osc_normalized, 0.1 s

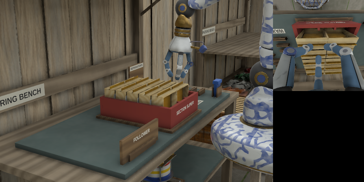R 376 55 1047, 10 4 -99, 51 86 9, 34, tips 0 -25 147, 21 13 146, -22 13 147. Base. Camera -204 1318 1373, 50 -82 -27, -86 -51 -1

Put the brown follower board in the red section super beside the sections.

[0.000, 0.004, -0.017, -0.005, 0.011, 0.000, 0.52, 0.000, 0.000, 0.000, 0.000, 0.000, 0.000, 0.000, 0.000, 0.000, 0.000, 0.000, 0.000]
